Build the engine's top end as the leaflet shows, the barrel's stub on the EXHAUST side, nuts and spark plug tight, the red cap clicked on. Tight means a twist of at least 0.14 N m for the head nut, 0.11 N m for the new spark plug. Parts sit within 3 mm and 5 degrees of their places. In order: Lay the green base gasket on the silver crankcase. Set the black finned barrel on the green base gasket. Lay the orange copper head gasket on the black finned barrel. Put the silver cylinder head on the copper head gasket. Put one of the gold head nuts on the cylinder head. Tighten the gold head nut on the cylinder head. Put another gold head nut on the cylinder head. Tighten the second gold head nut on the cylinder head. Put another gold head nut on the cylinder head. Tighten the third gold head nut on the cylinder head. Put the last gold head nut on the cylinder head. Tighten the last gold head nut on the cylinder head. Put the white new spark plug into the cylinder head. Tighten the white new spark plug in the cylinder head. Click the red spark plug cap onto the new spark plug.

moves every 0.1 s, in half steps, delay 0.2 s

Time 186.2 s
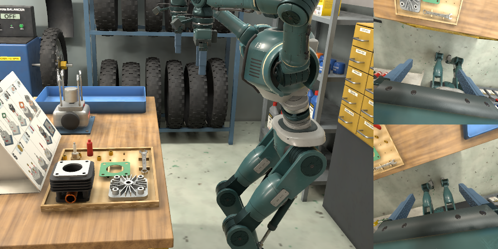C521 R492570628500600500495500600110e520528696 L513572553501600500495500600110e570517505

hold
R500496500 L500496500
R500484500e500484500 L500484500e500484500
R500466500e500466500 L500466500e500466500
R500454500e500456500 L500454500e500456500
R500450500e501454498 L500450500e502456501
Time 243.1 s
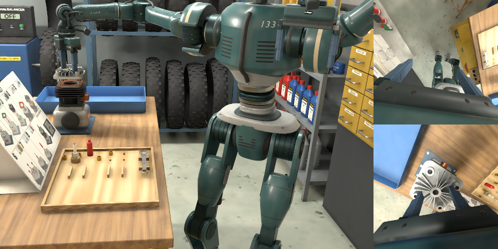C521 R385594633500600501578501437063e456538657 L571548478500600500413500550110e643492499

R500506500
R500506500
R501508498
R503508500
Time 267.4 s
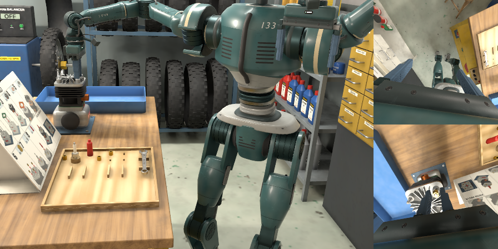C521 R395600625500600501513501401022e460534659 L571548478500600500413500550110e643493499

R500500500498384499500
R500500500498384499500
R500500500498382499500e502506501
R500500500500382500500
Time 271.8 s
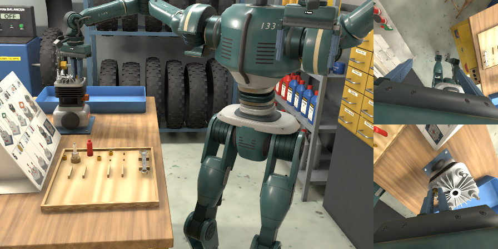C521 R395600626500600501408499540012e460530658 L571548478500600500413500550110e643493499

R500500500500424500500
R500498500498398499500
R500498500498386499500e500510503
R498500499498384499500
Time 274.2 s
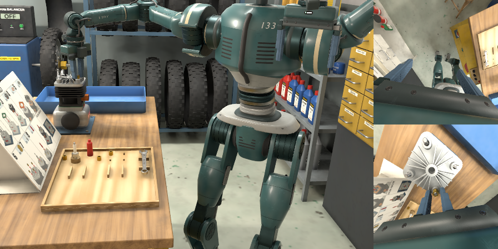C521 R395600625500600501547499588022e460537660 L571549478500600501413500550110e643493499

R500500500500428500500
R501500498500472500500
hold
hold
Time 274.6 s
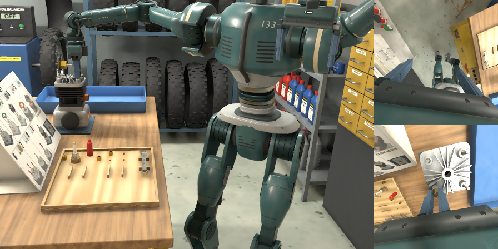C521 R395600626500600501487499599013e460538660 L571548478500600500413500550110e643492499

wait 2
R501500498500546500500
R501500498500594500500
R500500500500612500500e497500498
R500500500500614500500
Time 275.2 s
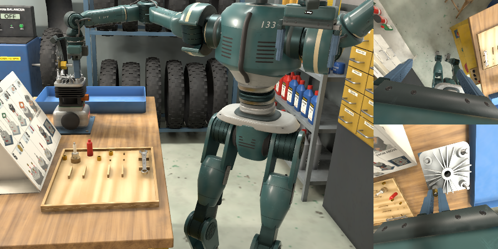C521 R395600626500600501497499600012e460538660 L571548478500600500413500550110e643493499

R500500500500614500500
R500500500502612501500
R500500500503612500500e497500498
R502502501501612498500
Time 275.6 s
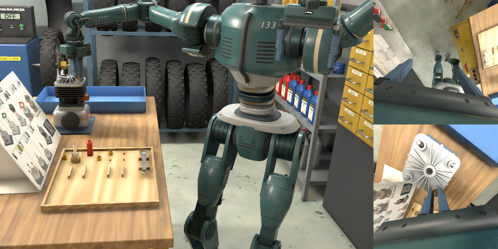C521 R395600625500600501573499569012e460537660 L571548478500600500413500550110e643493499

R502502501500612500500
R502502501502614501500
R502502501502614501500e503494500
R503502500501612498500
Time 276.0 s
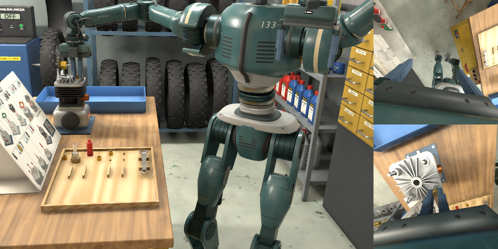C521 R395600625500600501600500492012e460536660 L571548478500600500413500550110e643493499

R503502500501612498500e497500498
R503502500500612500500
R503502500500612500500
R503502500501612498500e501492498
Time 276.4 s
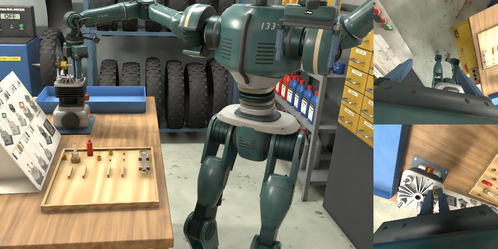C521 R394600625500600501560501420012e460535659 L571548478500600500413500550110e643493499

R503502500501612498500
R503502500501612498500e498498499
R503502500501612498500
R503502500501612498500
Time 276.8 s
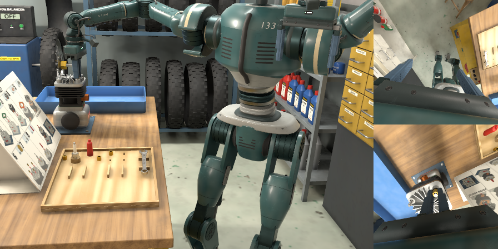C521 R394600626500600501491501400012e460533659 L571548478500600501413500550110e643493499

R503502500501614498500e500494497
R503502500501614498500
R503502500501612498500
R503502500501610498500e498492496
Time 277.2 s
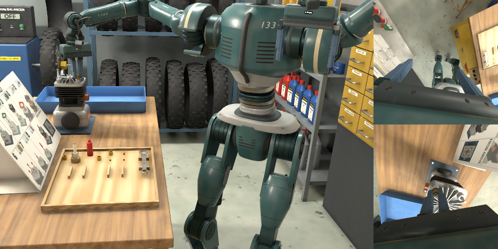C521 R394600626500600501414500450012e460532659 L571549478500600501413500550110e643493499

R503502500501612498500
R503502500501600498510
R503502500501542498500e498500499
R500502500501476498500
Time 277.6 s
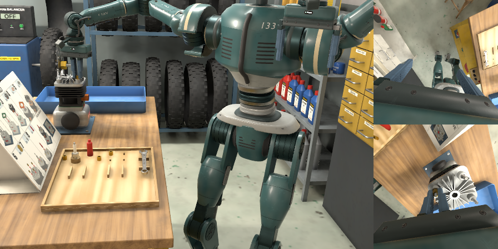C521 R394600626500600501405499531012e460530658 L571548478500600500413500550110e643493499

R500500500500426500500
R500500500500396500500
R500500500500384500500e498514503
R500500500498382499500
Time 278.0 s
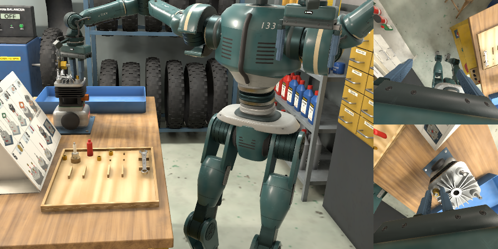C521 R395600625500600501403500526022e460530658 L571548478500600500413500550110e643493499

R498500499498384499500
R500500500500384500500e497510500
R500498500500382500500
R500500500498382499500
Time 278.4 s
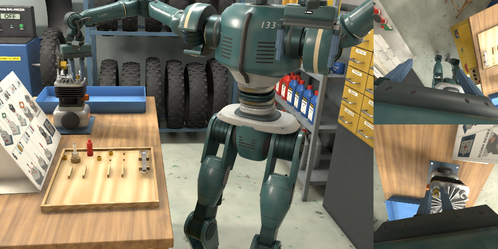C521 R395601626501600501418501443022e460532659 L571548478500600500413500550110e643493499

R500500500498382499500e499510502
R498500499498384499500
R500500500498384499500
R500500500499382502500
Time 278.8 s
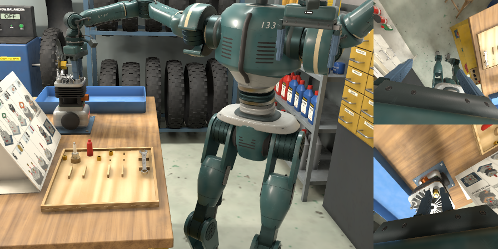C521 R395600626501600501492501400022e460534659 L571548478500600501413500550110e643493499

R500500500499382502500e500510503
R500500500500384500500
R500500500498384499500
R500500500498382499500e502504501
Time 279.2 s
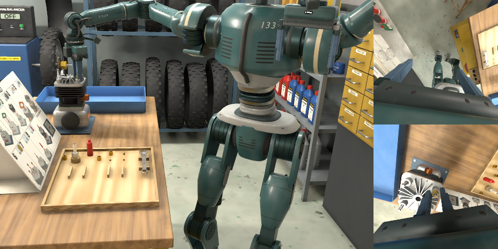C521 R395600625500600501563501423022e460535660 L571548478500600500413500550110e643493499

R500500500500384500500
R500498500500384500500e497510500
R500498500498384499500
R500500500498384499500
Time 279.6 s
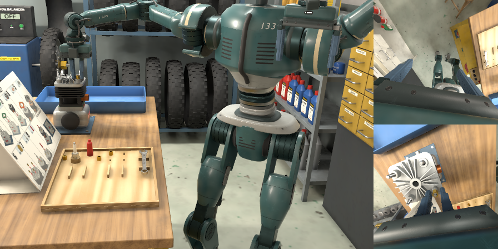C521 R395600625500600501600500510022e460536660 L571548478500600500413500550110e643493499

R500502500500384500500e500504500
R500500500500382500500
R500500500500382500500
R500500500500390500478e497510500
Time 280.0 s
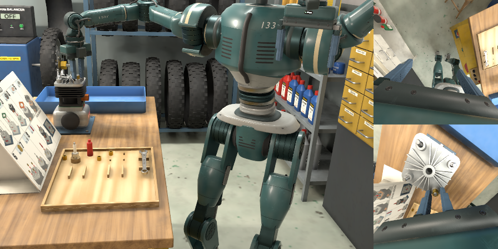C521 R395600625500600501557499582022e460537660 L571548478500600501413500550110e643493499

R500500500500430500500
R500500500500472500500
hold
hold
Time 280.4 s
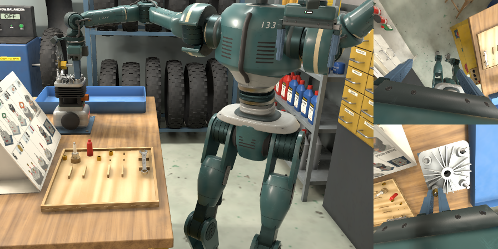C521 R395600626500600501487499599013e460539660 L571548478500600500413500550110e643493499

hold
R500500500500546500500
R498500499500592500500
R500500500500608500500
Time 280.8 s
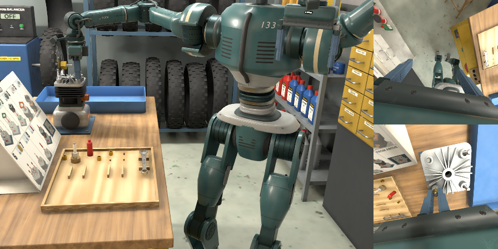C521 R395600626500600501487499599012e460539660 L571548478500600500413500550110e643493499

R500500500500608500500e498500499
R500500500500608500500
R500500500500608500500
R500502500502608501500e497498498
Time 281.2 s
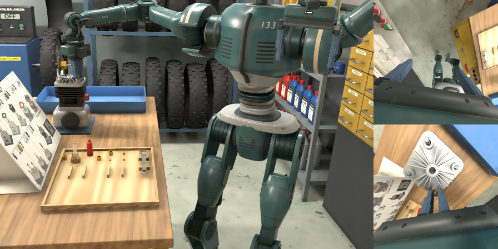C521 R395600625500600501563499578012e460537660 L571548478500600501413500550110e643493499

R502502501503610500500
R502502501501608498500
R502502501500608500500
R502502501500608500500e498500499
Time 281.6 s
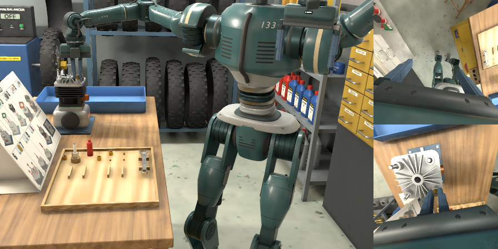C521 R395600625500600501600500508012e460537660 L571548478500600500413500550110e643493499

R502502501501608498500
R503502502501610498500
R503502502503610500500e501492498
R504502501503608500500
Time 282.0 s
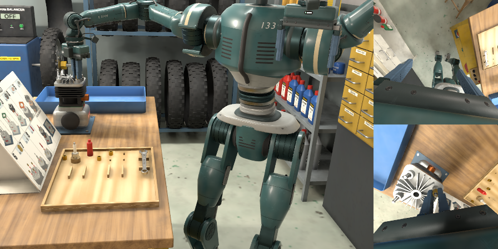C521 R394600625500600501574501433012e460536660 L571548478500600501413500550110e643493499

R504502501501604498500
R504502501501584498500e500498500
R504502501501562498500
R504502501501550498500
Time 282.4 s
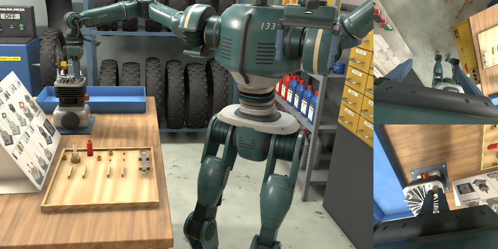C521 R394600625500600501505501400012e460534659 L571548478500600500413500550110e643493499

R504502501501548498500
R506502499501548498500
R506502499501548498500
R504502498501548498500e500502500
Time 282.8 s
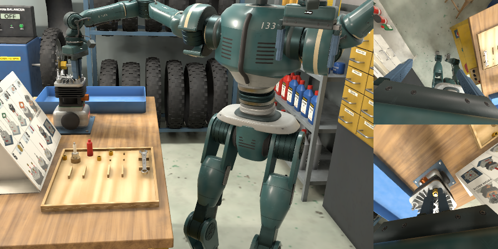C521 R394600626500600501467501406012e460533659 L571548478500600500413500550110e643493499

R504502498501546498500
R504502498501534498500
R500500500500498500500
hold
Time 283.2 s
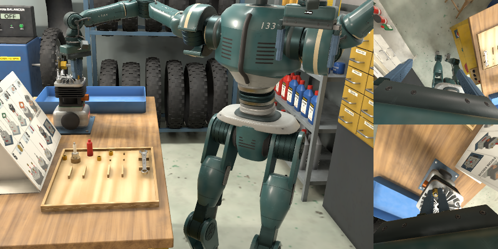C521 R394600626500600501437501423012e460533659 L571548478500600500413500550110e643493499

hold
hold
hold
R500500500500516500500
R500500500500534500500
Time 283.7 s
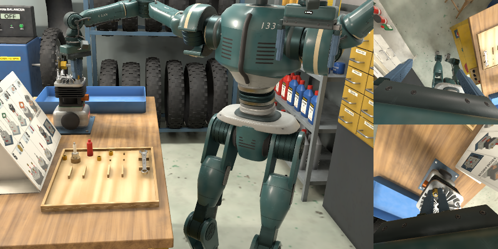C521 R394600626500600501440501420012e460533659 L571548478500600500413500550110e643493499

R500500500500542500500
R500500500500540500500
R500500500500526500500
hold
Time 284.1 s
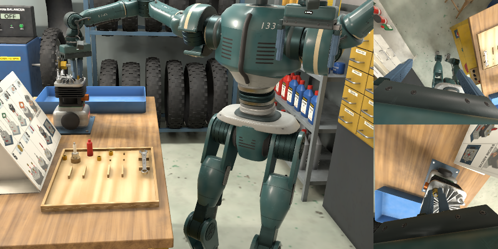C521 R394600626500600501423501436012e460532659 L571548478500600500413500550110e643493499

hold
R500500500500500500512
hold
hold
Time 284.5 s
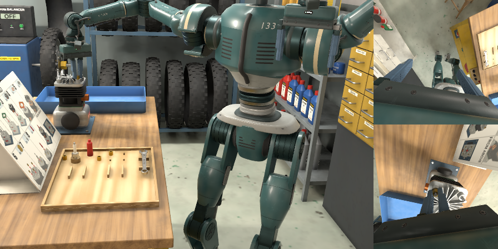C521 R394600626500600501418500442012e460532659 L571548478500600500413500550110e643493499

hold
R500496500
R500476500e502506504
R501454496500494500500
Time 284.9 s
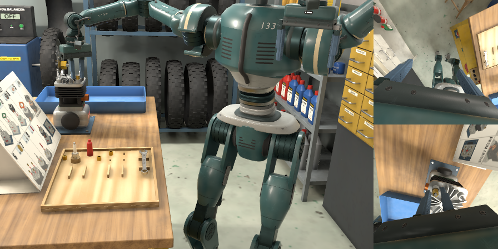C521 R394600626500600501418500442024e460532659 L571548478500600500413500550110e643493499

R502446470500462500500
R506454443500426500500
R507478424500402500500
R508502420500392500500
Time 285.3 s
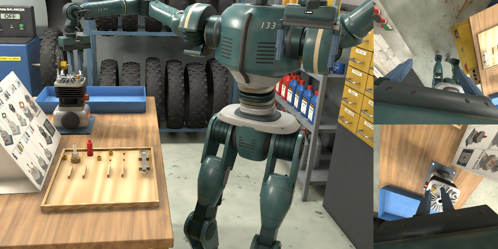C521 R395591621500600501431500427024e460532659 L571548478500600500413500550110e643493499

R508520420499388502500e468526475
R508528423499386502500
R508534425497386500500
R509542428498386499500
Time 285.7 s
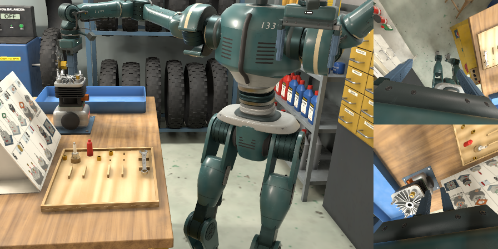C521 R396592604499600500505500400024e454535654 L571548478500600501413500550110e643493499

R508548430500386500500
R507550431499386502500
R507552434499386502500
R509554435499386502500
